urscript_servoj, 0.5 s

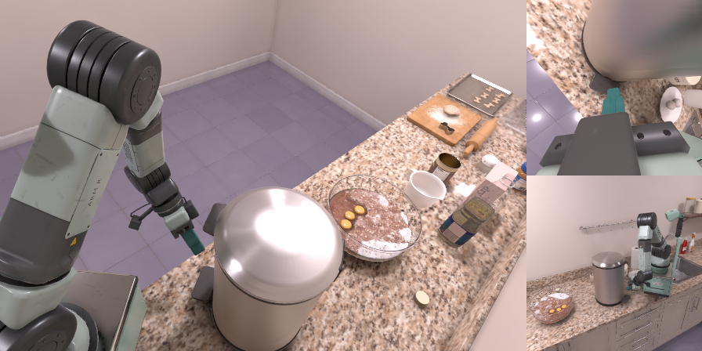R joints -63 37 16 131 -66 51 109, 196 243 167, 52 -31 -79, 32 -79 52, 0. Camera 281 -155 880, 7 68 -73, 99 4 13
servoj([-1.1004, 0.6534, 0.2791, 2.2933, -1.1470, 0.8865, 1.9062])
rq_move(255)

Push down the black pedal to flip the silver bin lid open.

servoj([-1.1414, 0.7927, 0.1866, 2.3304, -1.3526, 0.8329, 2.0912])
